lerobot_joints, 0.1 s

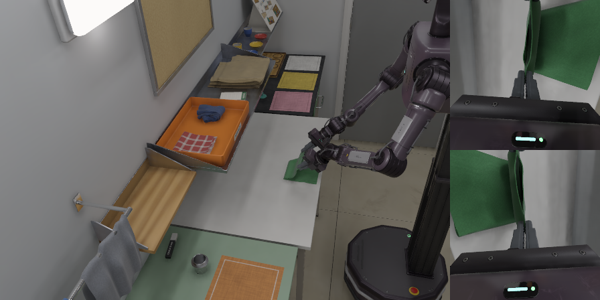R joints 14 26 -60 81 12 -32 -36, 531 -68 88, 71 21 -68, 69 0 72, 3. L joints 23 29 -73 80 13 -33 -25, 531 61 87, 70 -21 -68, -70 0 -72, 3. Torso joints 944. Base. Camera 362 1566 1324, 27 -76 -59, -96 -28 -8
{"right_j1.pos": 14.4, "right_j2.pos": 26.2, "right_j3.pos": -60.3, "right_j4.pos": 80.6, "right_j5.pos": 12.0, "right_j6.pos": -31.7, "right_j7.pos": -36.4, "right_grip.pos": 2, "left_j1.pos": 22.9, "left_j2.pos": 28.8, "left_j3.pos": -72.6, "left_j4.pos": 79.9, "left_j5.pos": 12.6, "left_j6.pos": -33.3, "left_j7.pos": -25.3, "left_grip.pos": 2, "t1.pos": 943.9, "forward.pos": 0.0, "left.pos": 0.0, "turn_left.pos": 0.0}

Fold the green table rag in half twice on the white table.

{"right_j1.pos": 13.3, "right_j2.pos": 27.0, "right_j3.pos": -61.2, "right_j4.pos": 82.0, "right_j5.pos": 14.3, "right_j6.pos": -31.5, "right_j7.pos": -37.2, "right_grip.pos": 0, "left_j1.pos": 22.1, "left_j2.pos": 29.5, "left_j3.pos": -73.6, "left_j4.pos": 81.3, "left_j5.pos": 14.8, "left_j6.pos": -33.7, "left_j7.pos": -26.3, "left_grip.pos": 0, "t1.pos": 943.9, "forward.pos": 0.1, "left.pos": 0.0, "turn_left.pos": 0.0}
